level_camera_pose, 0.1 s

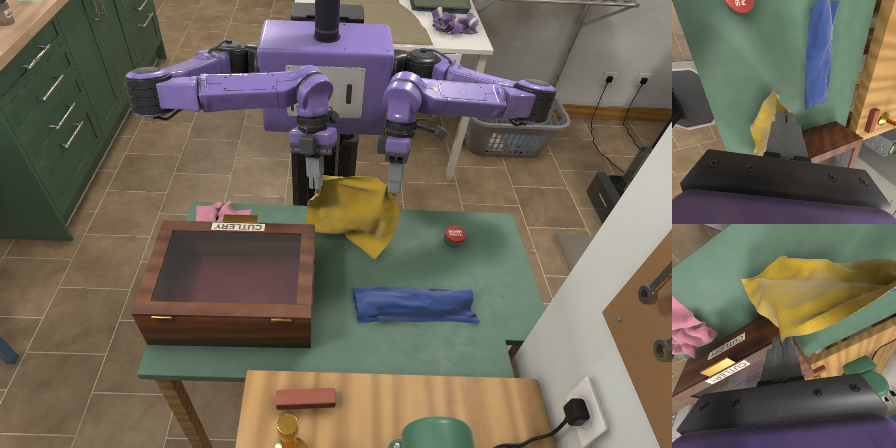R -18 728 802, 7 92 -38, 94 -18 -27, 2. L 164 735 801, -1 93 -37, -23 -36 -90, 2. Base. Camera 931, 3 73 68, 100 -4 0
R496682451507592462594482473002 L541684450499593463477464410002 B500500500

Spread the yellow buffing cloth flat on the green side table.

R503676446504589454593480469004 L550677446499590456489457411004
